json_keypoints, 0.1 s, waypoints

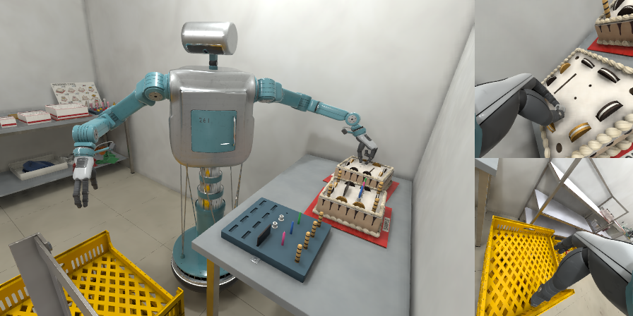R 325 -465 34, 0 0 -100, 100 0 0, 96, tips 15 -12 123, 21 106 124, 4 106 125. L 196 758 73, 0 0 -100, -82 -57 0, 2, tips 16 -35 124, 16 -59 126, 7 -44 67. Base. Camera 1135 -107 506, -90 20 -38, 19 98 5
{"right": {"points": [324.8, -465.2, 154.3, 266.8, -465.3, 34.3, 382.8, -465.4, 34.3], "thumb": [15.0, -12.0, 123.1], "index": [21.2, 105.6, 124.3], "middle": [4.0, 106.3, 125.3]}, "left": {"points": [195.9, 757.3, 193.0, 187.2, 751.2, 73.0, 205.3, 763.9, 73.0], "thumb": [15.5, -34.5, 124.2], "index": [15.7, -59.5, 125.7], "middle": [6.7, -43.8, 66.7]}, "base": [0.0, 0.0, 0.000]}

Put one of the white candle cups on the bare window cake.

{"right": {"points": [325.2, -465.1, 154.1, 267.2, -465.2, 34.2, 383.2, -465.2, 34.1]}, "left": {"points": [195.9, 757.1, 198.7, 184.6, 749.4, 78.7, 207.5, 765.3, 78.8], "thumb": [15.4, -29.7, 124.2], "index": [14.5, -63.9, 125.9], "middle": [6.7, -43.9, 66.2]}, "base": [-0.1, -0.2, 0.000]}
